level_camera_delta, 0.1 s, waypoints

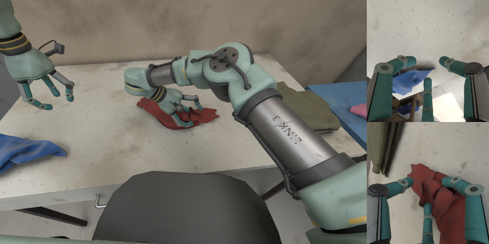R 36 445 414, 72 69 8, -68 73 -7, 64, tips 0 -38 146, 33 19 147, -38 21 146. L -384 320 361, 0 100 0, 99 0 13, 50, tips 0 33 147, 29 -17 147, -28 -17 146. Base. Head 3 50. Camera 1260, 0 77 64, 100 0 0

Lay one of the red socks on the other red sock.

R495498500499500508499t500499500i501501500m503501501 L500500500500499500501t500500500i500500500m500500500 B500500500 E497499
